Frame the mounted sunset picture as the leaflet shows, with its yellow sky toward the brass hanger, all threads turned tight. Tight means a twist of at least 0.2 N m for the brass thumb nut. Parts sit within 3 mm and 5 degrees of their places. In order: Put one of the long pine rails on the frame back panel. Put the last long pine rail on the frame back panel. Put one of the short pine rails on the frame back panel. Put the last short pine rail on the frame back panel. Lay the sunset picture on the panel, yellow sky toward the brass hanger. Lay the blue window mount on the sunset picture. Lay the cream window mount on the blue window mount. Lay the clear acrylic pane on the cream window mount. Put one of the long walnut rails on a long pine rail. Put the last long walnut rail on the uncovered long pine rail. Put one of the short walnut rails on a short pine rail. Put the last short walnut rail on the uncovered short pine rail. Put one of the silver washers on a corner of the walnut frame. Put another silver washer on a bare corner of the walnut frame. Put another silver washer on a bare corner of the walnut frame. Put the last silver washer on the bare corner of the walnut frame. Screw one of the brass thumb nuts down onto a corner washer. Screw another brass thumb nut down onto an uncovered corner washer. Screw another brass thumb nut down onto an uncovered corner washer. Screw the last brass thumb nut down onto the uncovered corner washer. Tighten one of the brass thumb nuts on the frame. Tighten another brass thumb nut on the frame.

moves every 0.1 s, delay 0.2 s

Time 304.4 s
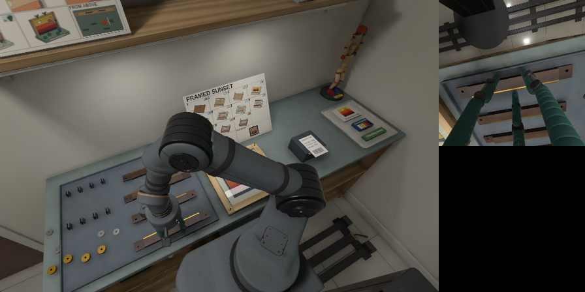C550 R458698314500600500444500417058e485572312 E474550

hold
hold
R501500500500500500481
hold
R500500500
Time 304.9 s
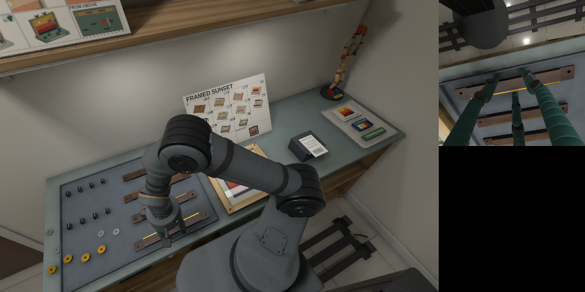C550 R458699314500600500444500417058e485573312 E474550

hold
hold
hold
hold
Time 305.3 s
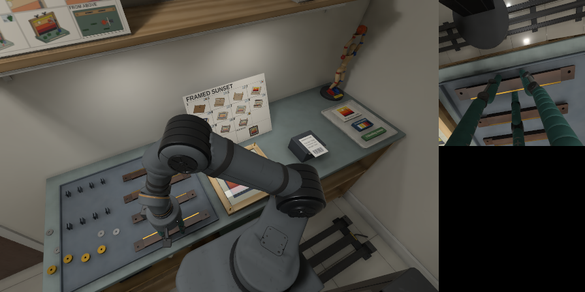C550 R458699314500600500444500417049e485573312 E474550

hold
hold
hold
R500487500
R502474501
